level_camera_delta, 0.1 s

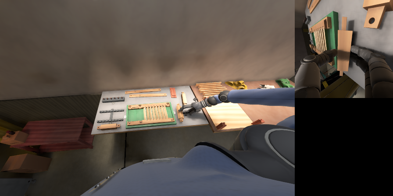R 322 795 485, -75 67 3, 66 75 -2, 36, tips 0 -30 176, 15 28 178, -15 28 178. Base. Head -15 50. Camera 838, 0 77 63, 100 1 0

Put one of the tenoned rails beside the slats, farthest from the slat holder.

R506499500500500500504t500499500i500502500m500502500
